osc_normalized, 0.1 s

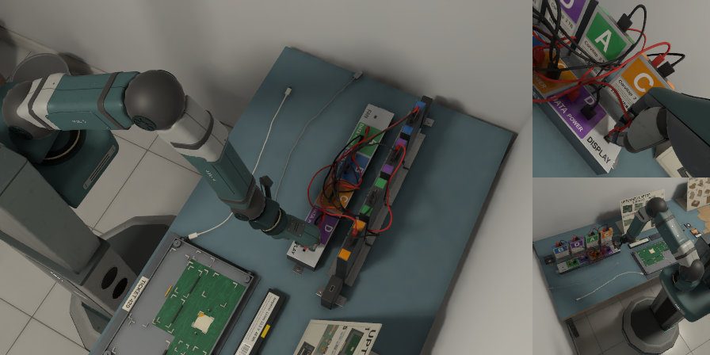R 183 -533 67, 1 -2 -100, 19 -98 2, 0, tips 15 41 124, 16 60 125, 7 45 63. Base. Camera -249 -786 1431, 36 28 -89, 49 -87 -7

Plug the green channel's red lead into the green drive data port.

[0.006, 0.046, 0.038, -0.012, -0.034, -0.036, 1.00, 0.000, 0.000, 0.000, 0.000, 0.000, 0.000, 0.000, 0.000, 0.000, 0.000, 0.000, 0.000]
